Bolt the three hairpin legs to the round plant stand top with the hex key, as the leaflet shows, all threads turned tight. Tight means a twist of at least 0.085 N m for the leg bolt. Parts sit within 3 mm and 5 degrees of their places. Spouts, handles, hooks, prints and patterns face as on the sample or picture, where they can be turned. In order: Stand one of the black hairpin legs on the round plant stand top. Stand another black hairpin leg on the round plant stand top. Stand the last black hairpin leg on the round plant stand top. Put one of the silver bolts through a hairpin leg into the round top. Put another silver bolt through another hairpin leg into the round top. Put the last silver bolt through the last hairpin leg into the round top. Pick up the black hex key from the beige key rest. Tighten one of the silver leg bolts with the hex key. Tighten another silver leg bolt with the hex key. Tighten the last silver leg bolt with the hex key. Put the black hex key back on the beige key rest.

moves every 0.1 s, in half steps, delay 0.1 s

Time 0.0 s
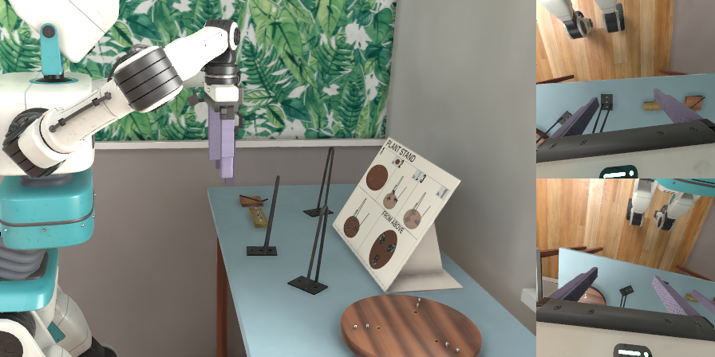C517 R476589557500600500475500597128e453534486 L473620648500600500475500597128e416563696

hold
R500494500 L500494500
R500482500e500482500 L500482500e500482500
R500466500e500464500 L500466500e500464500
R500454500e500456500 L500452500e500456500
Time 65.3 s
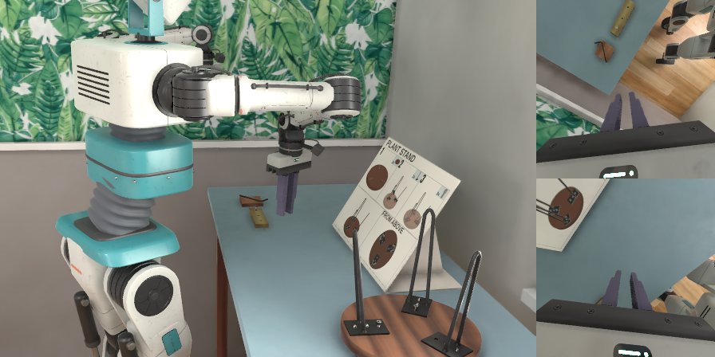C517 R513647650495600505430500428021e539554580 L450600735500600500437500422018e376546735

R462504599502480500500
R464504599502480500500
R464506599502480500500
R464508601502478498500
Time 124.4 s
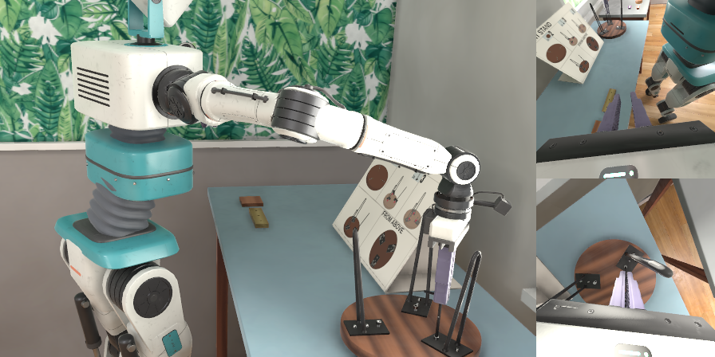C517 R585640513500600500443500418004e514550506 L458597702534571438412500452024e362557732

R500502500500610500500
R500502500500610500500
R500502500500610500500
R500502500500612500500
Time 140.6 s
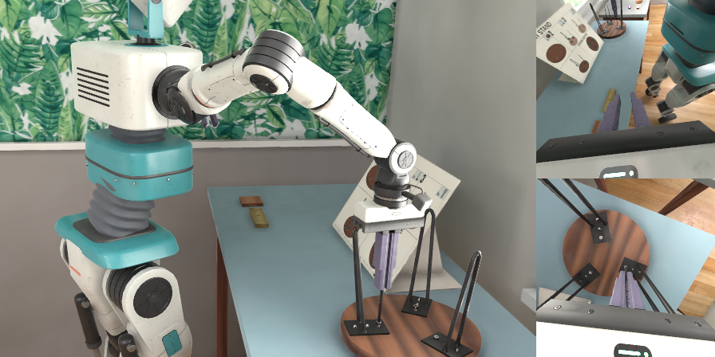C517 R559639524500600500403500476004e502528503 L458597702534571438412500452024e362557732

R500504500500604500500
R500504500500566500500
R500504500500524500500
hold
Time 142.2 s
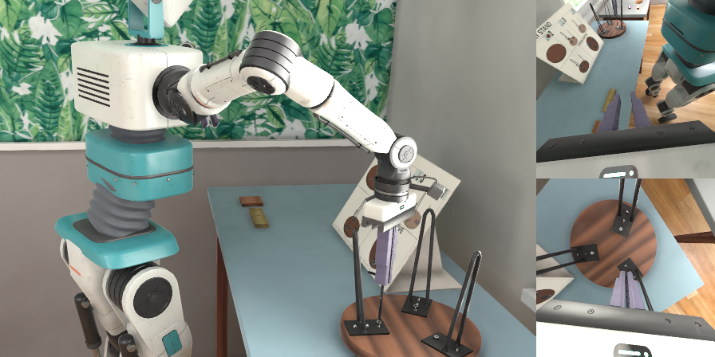C517 R559636524500600500446500416004e500528502 L458597702534571438412500452024e362557732

R500500500502390500500e494516490
R498500500500390500500
R500500502500390500500
R500502500500390500500
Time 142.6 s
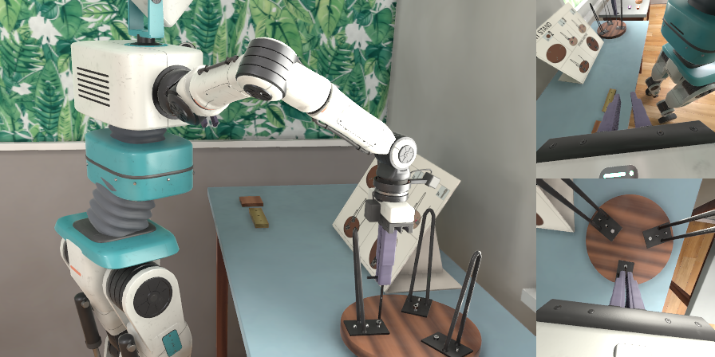C517 R559636524500600500526500403004e499531500 L458597702534571438412500452024e362557732

R500500500500390500500
R498500500500390500500
R498500500500390500500
R500500500500390500500
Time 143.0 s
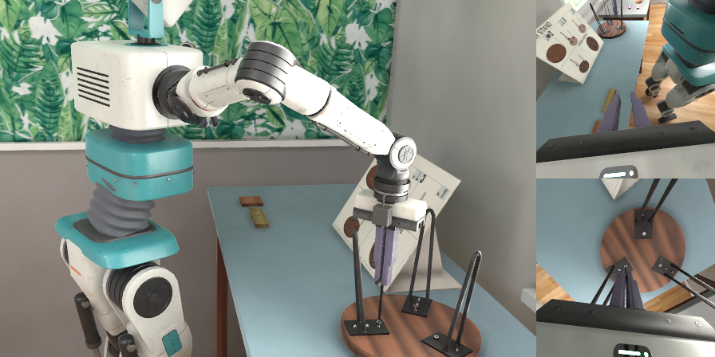C517 R559636524500600500589500455004e499532499 L458597702534571438412500452024e362557732

R500500500500390500500
R500500500500390500500e496512494
R500502500500388500500
R500502498500388500500
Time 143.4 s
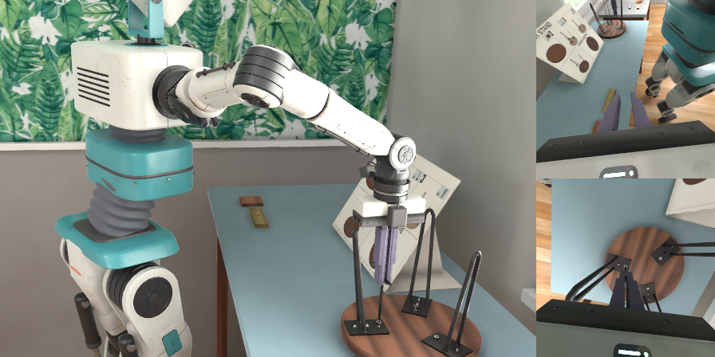C517 R559636524500600500593500536004e498533499 L458597702534571438412500452024e362557732

R500500498500390500500
R500500500500390500500
R500500500500390500500
R500500500500390500500
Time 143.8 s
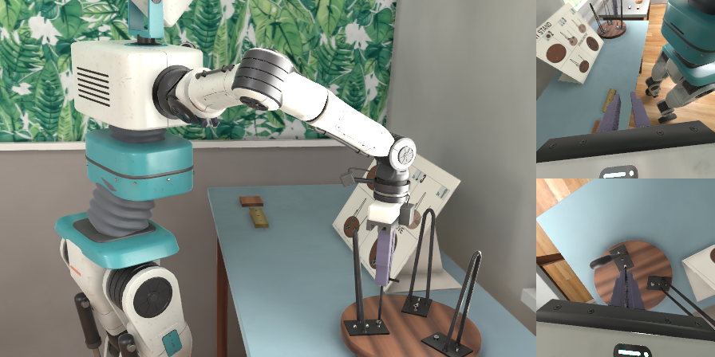C517 R559637524500600500545500589004e497534498 L458597702534571438412500452024e362557732

R500500500500398500500
R500500500500436500500e500508498
hold
hold
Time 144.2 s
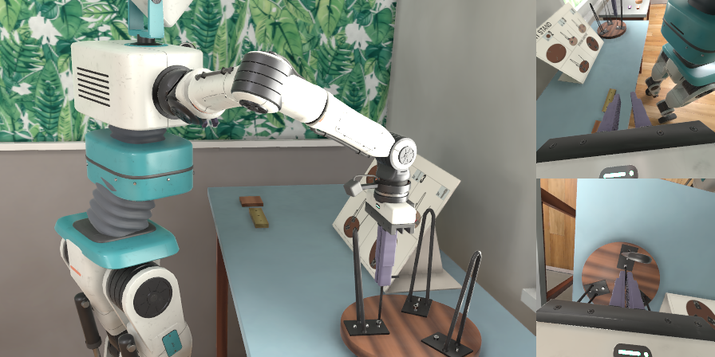C517 R559637524500600500478500598004e497536498 L458597702534571438412500452024e362557732

R500500500500500500500
hold
R500502500
R498504498
R498508498
R500510500
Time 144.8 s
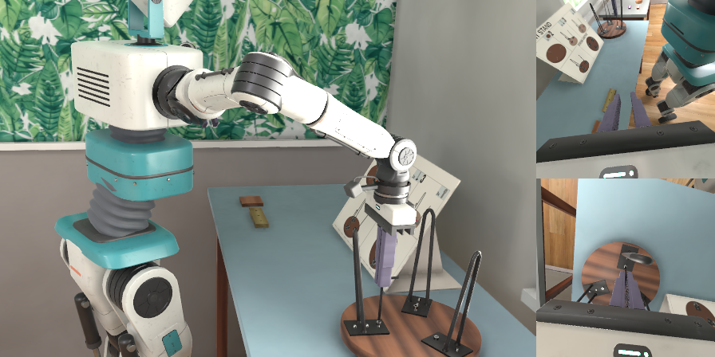C517 R559637524500600500477499597004e497536498 L458597702534571438412500452024e362557732

R500510500498504500500
R500508500500532500500
R500502500500562500500
R500504500500588500500
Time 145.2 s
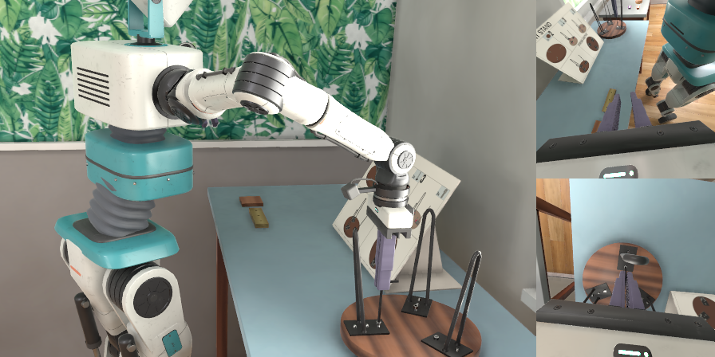C517 R559639524500600500493500600004e498536498 L458597703534571438412500452024e362557732

R500504500500604500500
R500504500500610500500e500500500
R500504500500610500500
R500504500500610500500
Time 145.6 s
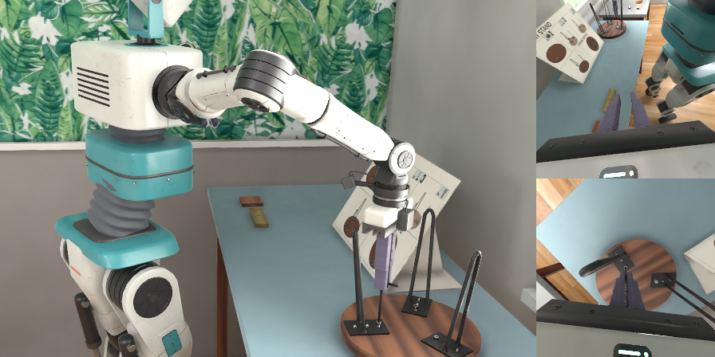C517 R559639524500600500565500576004e498535498 L458597703534571438412500452024e362557732

R500504500500610500500
R500504500500610500500
R500504500500612500500
R500504500500612500500e500500500
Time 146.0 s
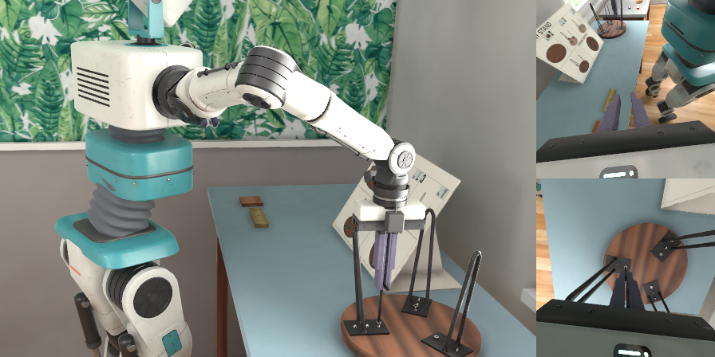C517 R559639524500600500600500503004e499534499 L458597703534571438412500452024e362557732

R500504500500610500500
R500504500500610500500
R500504500500612500500
R500504500500612500500
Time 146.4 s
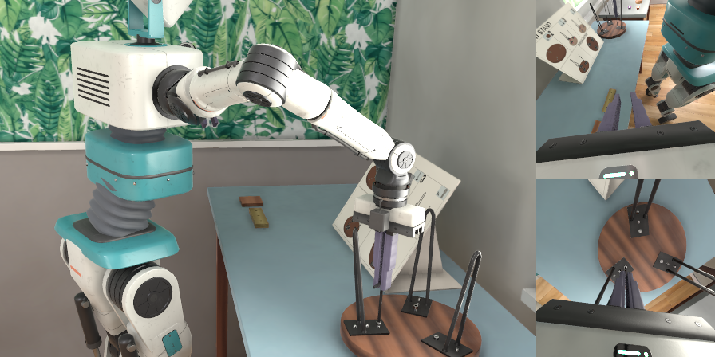C517 R559639524500600500569500428004e499533499 L458597702534571438412500452024e362557732

R500504498500610500500
R500504498500610500500
R500504498500612500500e502498502
R500504500500612500500
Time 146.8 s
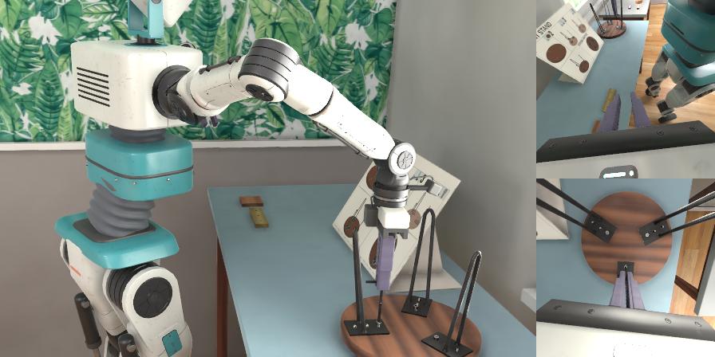C517 R559639524500600500493500400004e500531501 L458597703534571438412500452024e362557732

R500504500500610500500
R500504500500610500500
R500504498500610500500
R500504500500610500500
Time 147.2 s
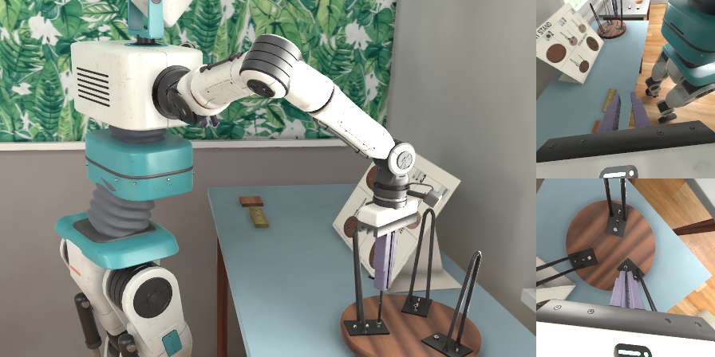C517 R559639524500600500421500439004e501530502 L458597703534571438412500452024e362557732

R500504500500612500500e504496504
R500504500500612500500
R500504500500602500500
R500504500500564500500
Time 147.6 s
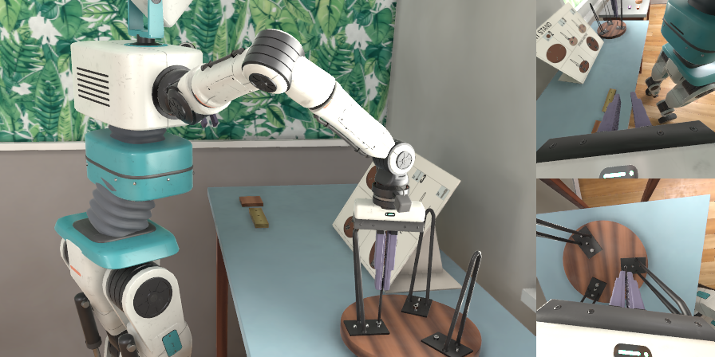C517 R559639524500600500401500517004e501528503 L458597702534571438412500452024e362557732

R500504498500524500500
hold
hold
R500492500500496500500
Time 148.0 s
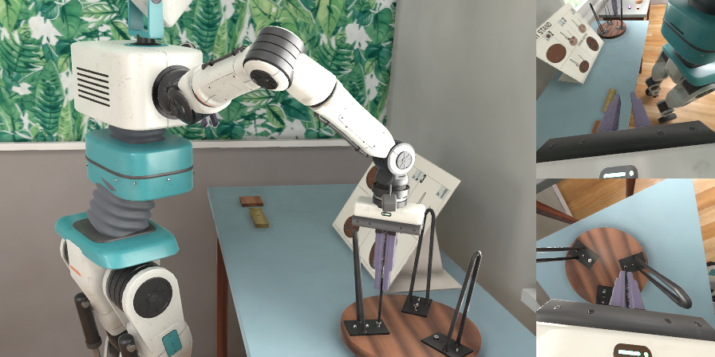C517 R559639524500600500407500536004e502527504 L458597703534571438412500452024e362557732

R500482500500490500500
R500484500500468500500
R502492500500440500500
R502498500500416500500
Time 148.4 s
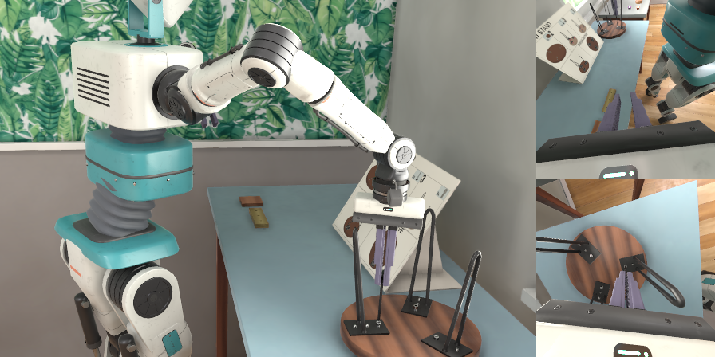C517 R559636524500600500402500518004e501526503 L458597702534571438412500452024e362557732

R500500500500398500500
R500500500500392500500
R500500500500390500500e496518490
R502502500500390500500
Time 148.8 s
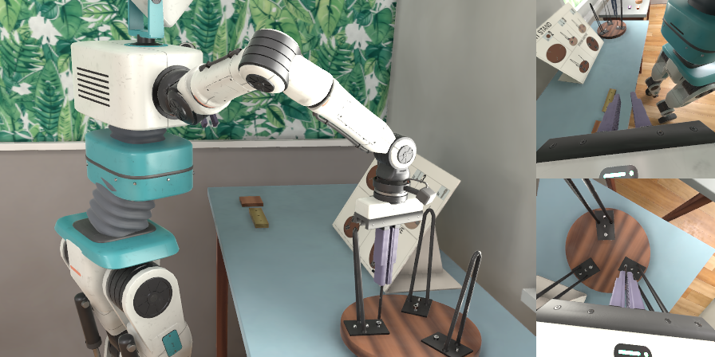C517 R559636524500600500416500445004e500527502 L458597702534571438412500452024e362557732

R502502500500390500500
R500500500500390500500
R498500500500390500500
R498500502500390500500
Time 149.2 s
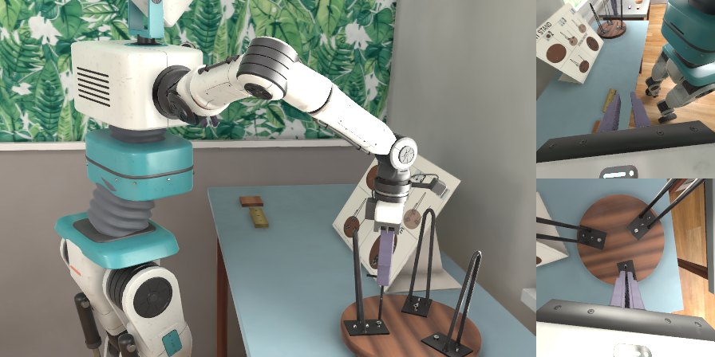C517 R559636524500600500485500401004e499530500 L458597702534571438412500452024e362557732

R500500502500390500500
R500500500500390500500
R500502500500390500500e494512492
R500502500500390500500
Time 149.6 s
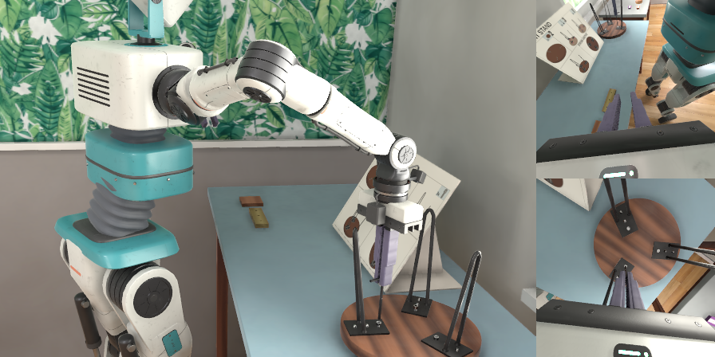C517 R559636524500600500563500422004e499531500 L458597702534571438412500452024e362557732

R500500500500388500500
R498500500500388500500
R500500500500390500500
R500500498500390500500
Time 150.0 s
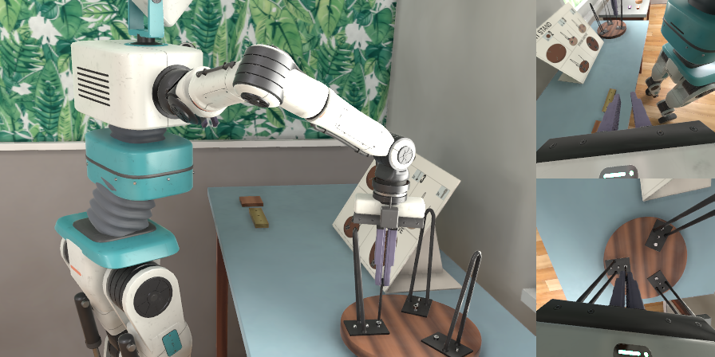C517 R559637524500600500600500496004e498533499 L458597702534571438412500452024e362557732

R500500498500390500500
R500500500500390500500e498512496
R500500500500390500500
R500500500500390500500
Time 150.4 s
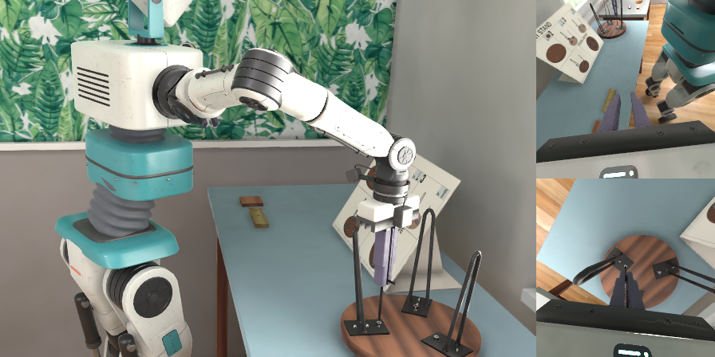C517 R559637524500600500570499571004e497535498 L458597702534571438412500452024e362557732

R500500500498390500500
R500500500498390500500
R500500500500398500500
R500502500500436500500
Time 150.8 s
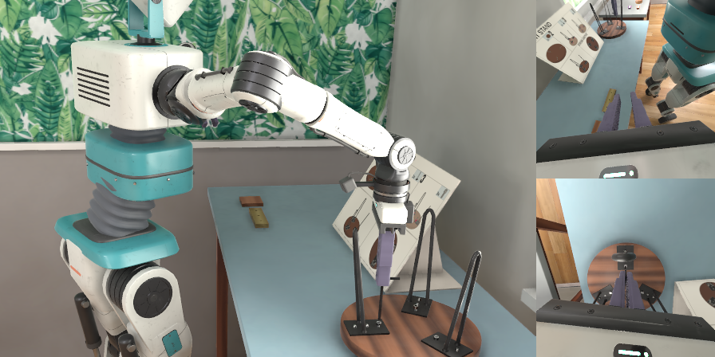C517 R559637524500600500495500600004e497535498 L458597702534571438412500452024e362557732

R500500500500478500500
R500500500
R500500500500500500500
hold
R500504500
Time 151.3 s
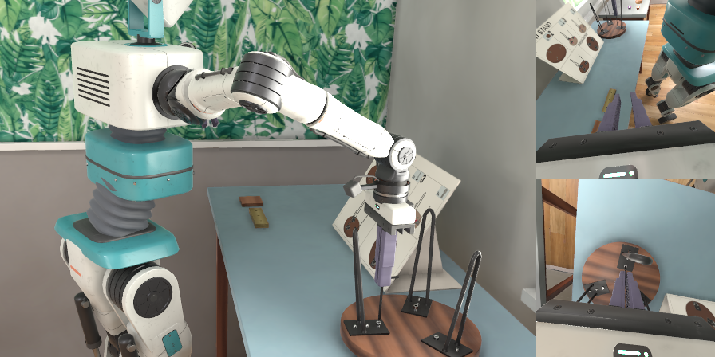C517 R559637524500600500476500597004e497536497 L458597702534571438412500452024e362557732

R500508500
R500510500
R500510500500506500500
R500508500500532500500
